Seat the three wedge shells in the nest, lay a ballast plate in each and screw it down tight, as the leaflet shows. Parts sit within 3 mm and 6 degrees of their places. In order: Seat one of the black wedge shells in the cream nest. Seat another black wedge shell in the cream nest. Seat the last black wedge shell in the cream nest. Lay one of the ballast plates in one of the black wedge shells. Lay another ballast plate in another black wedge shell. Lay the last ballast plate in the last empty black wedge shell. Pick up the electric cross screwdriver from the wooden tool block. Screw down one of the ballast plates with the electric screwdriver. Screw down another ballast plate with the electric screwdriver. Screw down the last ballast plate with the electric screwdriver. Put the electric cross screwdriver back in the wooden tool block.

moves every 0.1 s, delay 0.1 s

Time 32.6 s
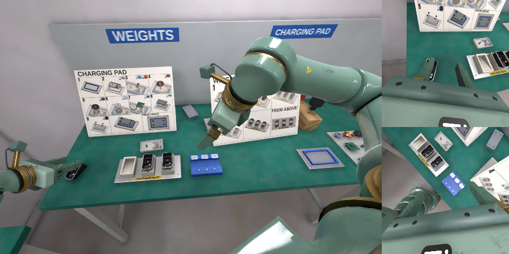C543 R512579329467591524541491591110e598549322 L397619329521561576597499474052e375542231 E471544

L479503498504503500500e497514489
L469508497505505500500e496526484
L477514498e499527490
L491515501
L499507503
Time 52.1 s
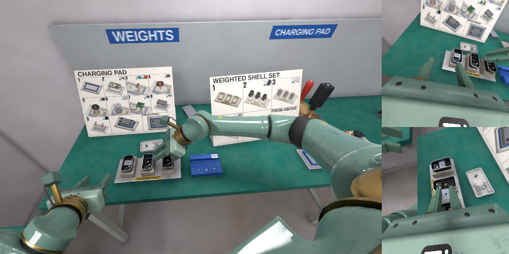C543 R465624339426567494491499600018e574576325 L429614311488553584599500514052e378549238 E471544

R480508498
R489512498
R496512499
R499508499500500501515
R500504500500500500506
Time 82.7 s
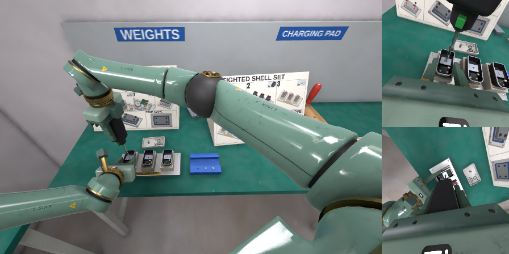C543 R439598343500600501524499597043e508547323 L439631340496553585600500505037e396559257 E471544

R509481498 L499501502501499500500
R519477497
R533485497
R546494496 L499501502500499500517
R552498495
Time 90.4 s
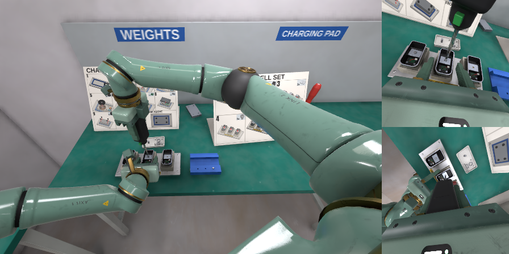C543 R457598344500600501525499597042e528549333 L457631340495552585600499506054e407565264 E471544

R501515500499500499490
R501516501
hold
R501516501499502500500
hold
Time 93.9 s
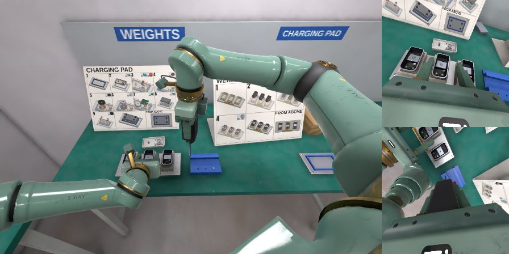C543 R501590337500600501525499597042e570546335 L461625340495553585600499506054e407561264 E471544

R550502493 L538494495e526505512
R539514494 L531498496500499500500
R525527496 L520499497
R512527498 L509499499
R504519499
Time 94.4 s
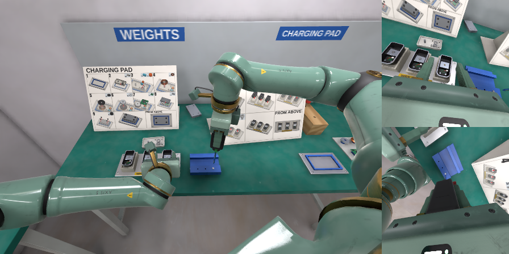C543 R521598335500600500525500597042e591548326 L476622339495553584600500507054e416563269 E471544

R501509499
hold
hold
hold
R498499499
R497500499
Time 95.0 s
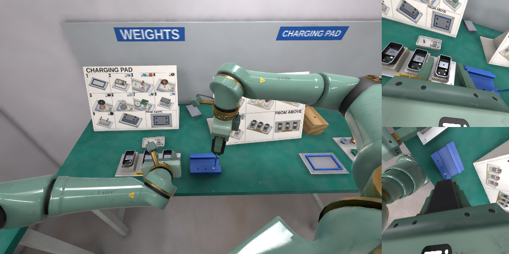C543 R522602335500600500525500597042e593550325 L476622339495553584600499507054e417563269 E471544

R497501500
R498502500
R499503499
R500504499
R500504499
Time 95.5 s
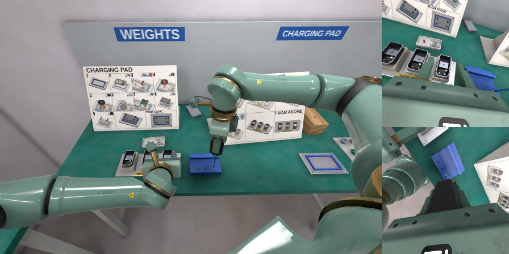C543 R521603335500600500525500597042e592551326 L476623339495553584600499507054e417563269 E471544

R500503499
R500503499
R500501500
hold
hold
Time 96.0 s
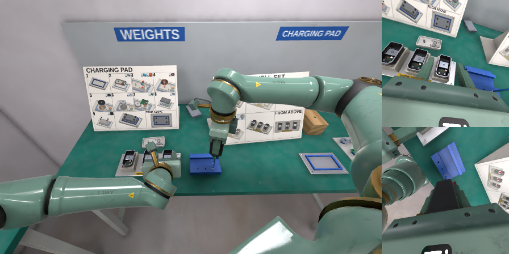C543 R521605335501600500525500597042e592552326 L476623339495553585600499507054e417563269 E471544

hold
R500493499 L500505501
R500485499 L500510502
R499473500 L500514502500501501500
R495466500 L500516503
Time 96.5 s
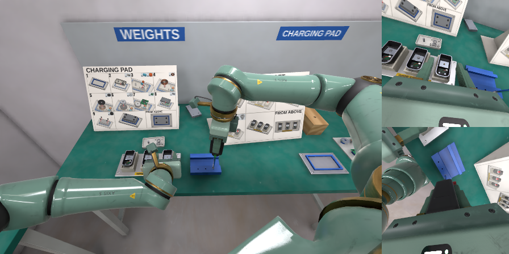C543 R521602334500600500525500597042e592550326 L476625339495553584600499507054e418565269 E471544

R478469504 L501515502
R460478508 L501511501501500500500
R448488510 L499506501
R444494510
R445496510
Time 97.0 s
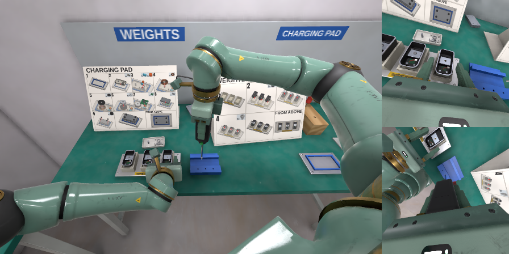C543 R506589338501600500525500597042e576546333 L476632341495552585600500506054e421568269 E471544

R446497510
R449501510
R456505509
R473511505
R490515501
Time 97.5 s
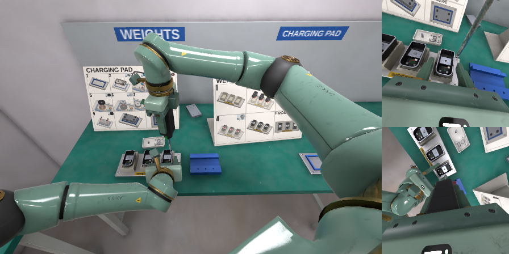C543 R478590343501600499525500597042e549545337 L476632341495553585600500506054e421568269 E471544

R499510500
hold
hold
R500499499
hold
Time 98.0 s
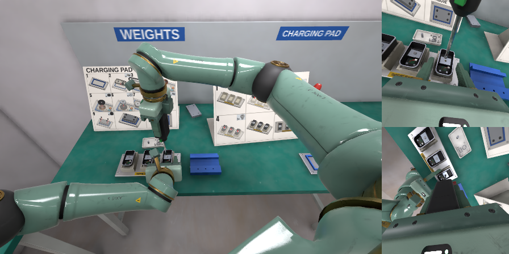C543 R475594344500600500525500597042e546547337 L476632341495553585600500506054e421568269 E471544

hold
R502501500
R503503500
R502503500
R501501500
R500501499
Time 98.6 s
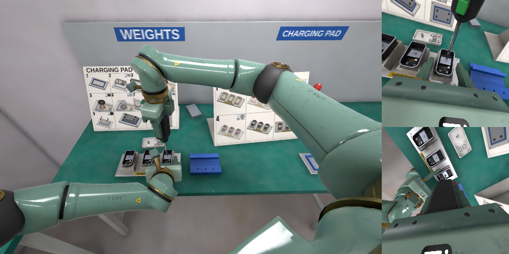C543 R476596344500600500525500597042e547548337 L476632341495553585600500506054e421568269 E471544

hold
hold
hold
R501501500
R501505500
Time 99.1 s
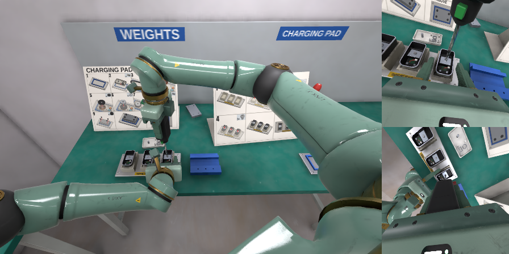C543 R476596344500600500525500597042e547549337 L476632341495553585600500506054e421568269 E471544

R500507499
R500510500
R500512501
R501513501
R502514500
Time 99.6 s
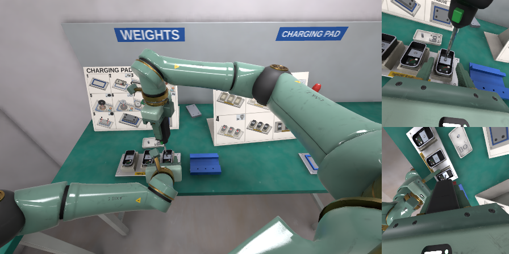C543 R476598344500600500525500597042e547549337 L476632341495552585600500506054e421569269 E471544

R502514500
R501514500
R500514500
R501515500
hold
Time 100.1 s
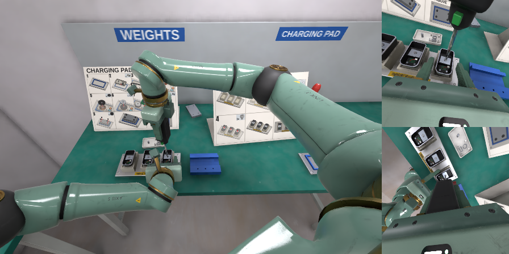C543 R476598344500600501525499597042e546549337 L476632341495552585600500506054e420569269 E471544

R501515501
hold
R501516501
hold
hold
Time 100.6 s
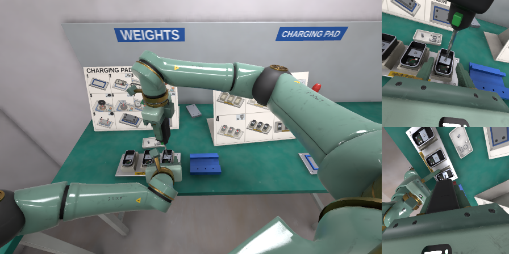C543 R476598344500600501523499597042e546550337 L476632341495552585600500506054e420569269 E471544

hold
hold
hold
hold
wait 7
R501510501 L499501502499500500492
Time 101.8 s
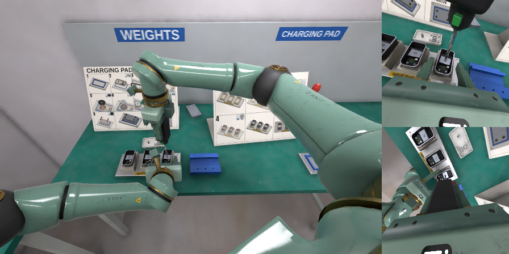C543 R476598344500600501524499597042e547550337 L476631341495552585600500506054e420569269 E471544

R501505501 L499501503498499500460
R501504500 L500500503499499500460
L501500502500500500490
L500500502500500500490
R500503500 L500500502500499499490
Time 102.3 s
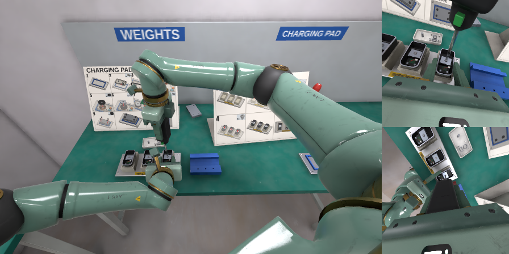C543 R476598344500600501524499597042e547549337 L476632341495554584600500506038e421568269 E471544

R500497500
R501488499
R502473500
R507465501500501500500
R522472504500507500500
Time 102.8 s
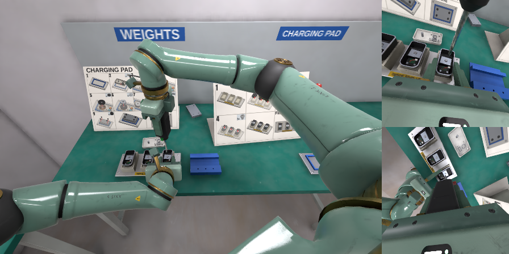C543 R477590344500600500525500597042e547546337 L476632341495554584600500506037e421568269 E471544

R538485507500513500500 L500500502501499500517
R548494510500515500500
R551499511499516500500 L500499502
R552500510499516500500 L500492499500500500500
R553500509500516499500e546505488 L498483498
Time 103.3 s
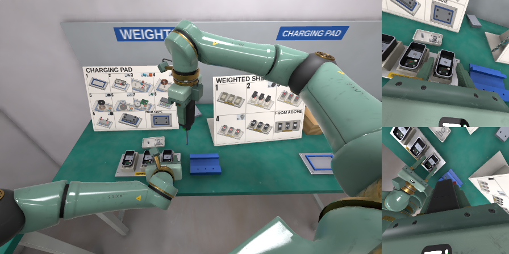C543 R499585348499600500548500587042e566542336 L476631341494554584600500507054e421568269 E471544

R553500509500517499500 L491474494e485482501
R553501510500517500500 L481470489
R552500510500516500500 L470473483
R552499510500516500500 L462479478
R552500510500517499500 L460482477
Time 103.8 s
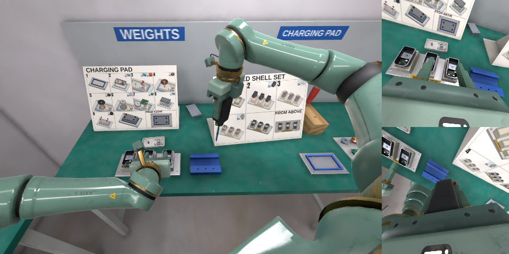C543 R527585354499600501573501569042e590544327 L466618335495554584600500507054e410559267 E471544

R553501510499517499500 L464485480
R553500510500516500500 L473489485
R553500510500516500500 L482493490e485489489
R553500510500517500500 L491496494
R552499510500517500500
